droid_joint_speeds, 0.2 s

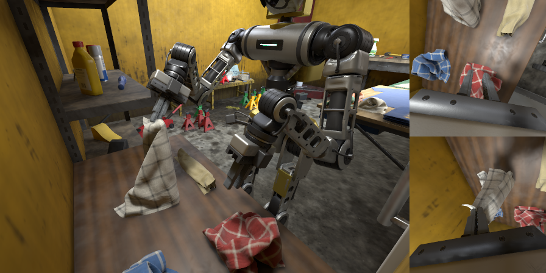R joints 46 2 -38 100 19 -92 -39, 544 16 1065, 61 29 -74, -79 16 -59, 3. L joints 11 15 -1 121 22 -106 104, 438 234 946, 41 -12 -90, -91 -5 -41, 22. Torso joints 483. Base. Camera 686 518 1269, -45 -76 -46, -85 52 -2

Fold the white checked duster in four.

[0.13, 0.05, 0.08, 0.26, -0.01, 0.01, -0.01, 1.00, 0.00, 0.00, 0.00, 0.00, 0.00, 0.00, 0.00, 0.80, 0.000, 0.000, 0.000, 0.00]
